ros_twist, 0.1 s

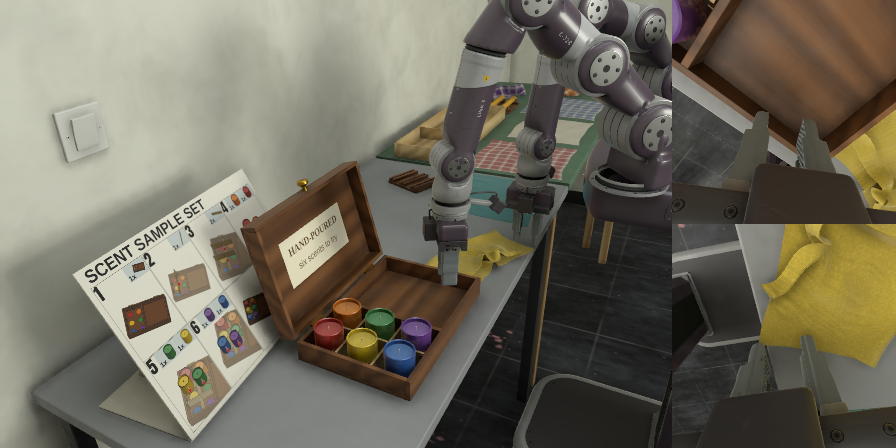R 253 87 28, 0 0 -100, 100 2 0, 30. L 317 410 91, 0 1 -100, 52 -86 0, 28. Base. Camera -5 1253 650, 50 -74 -45, -85 -53 -6

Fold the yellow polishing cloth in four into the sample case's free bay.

right_twist: {linear: {x: 0.000, y: 0.000, z: 0.000}, angular: {x: 0.00, y: 0.00, z: 0.00}}
right_gripper: {position: 0.030}
left_twist: {linear: {x: 0.060, y: -0.096, z: -0.010}, angular: {x: 0.01, y: 0.02, z: 0.65}}
left_gripper: {position: 0.028}
cmd_vel: {linear: {x: 0.000, y: 0.000}, angular: {z: 0.00}}
